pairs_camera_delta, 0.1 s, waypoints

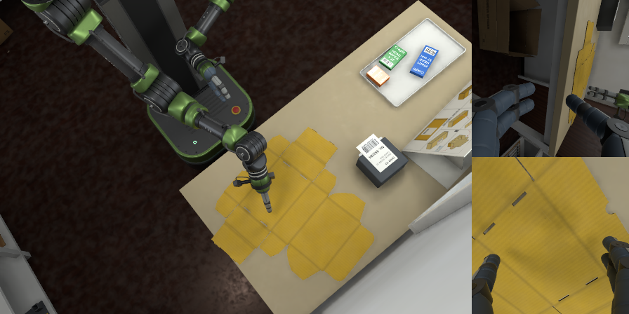R 92 104 1491, 14 31 94, -24 -91 33, 126, tips 0 -75 146, 12 74 147, -12 74 147. L -36 -225 1649, 60 78 18, 18 9 -98, 39, tips 0 29 145, 12 -28 147, -12 -28 147. Base. Camera 2334, -14 -31 -94

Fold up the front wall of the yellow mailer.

R: position x=+1 y=+2 z=+4 rotation rx=+0.0 ry=+0.0 rz=+0.5 | L: position x=+0 y=+0 z=+1 grip=-1 thumb thumb_x=+0 thumb_y=+1 thumb_z=+0 index index_x=+0 index_y=+0 index_z=+0 middle middle_x=+0 middle_y=+0 middle_z=+0 | base forward=+0 left=+0 turn_left=+0.0
